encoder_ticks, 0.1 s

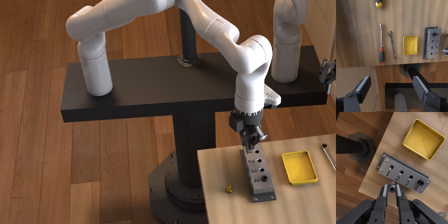R joints 50 55 11 43 -9 82 80, 515 142 115, 0 0 -100, 84 54 0, 16. L joints 33 24 64 85 -21 84 -149, 485 397 266, 0 0 -100, 0 -100 0, 85. Camera 1546 -9 1291, -70 -4 -71, 2 100 -8
2613,2672,2173,2542,1948,2985,2963,16,2421,2321,2772,3012,1804,3008,352,85

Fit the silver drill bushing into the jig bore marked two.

2611,2737,2170,2412,1944,3049,2944,0,2420,2321,2771,3012,1803,3009,353,85
